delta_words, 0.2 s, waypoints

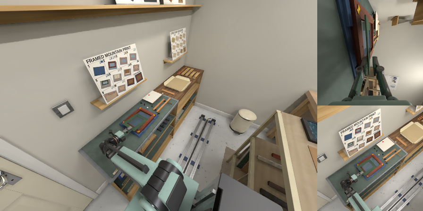R -240 775 564, 54 20 82, 11 -98 17, 13. Base. Head -56 42. Camera 841, 0 67 74, 100 0 0

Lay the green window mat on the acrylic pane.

R right 1 down 19 away 3 B500501500
